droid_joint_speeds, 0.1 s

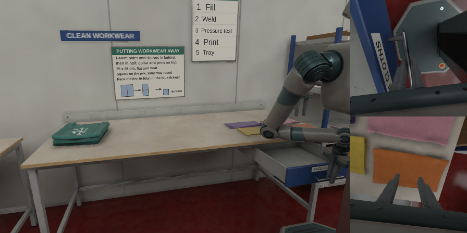R joints 65 37 -70 112 73 -101 69, 548 -172 912, 0 0 -100, 1 -100 0, 50. L joints 38 1 -130 126 22 -104 50, 105 -3 668, 14 0 -99, -99 -1 -14, 12. Torso joints 744. Base. Camera -725 997 1285, 95 -19 -24, -20 -98 -2

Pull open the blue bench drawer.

[0.00, 0.00, 0.00, 0.00, 0.00, 0.00, 0.00, 0.61, -0.04, -0.01, -0.01, 0.00, 0.00, -0.01, 0.01, 0.94, 0.000, 0.000, 0.000, 0.00]
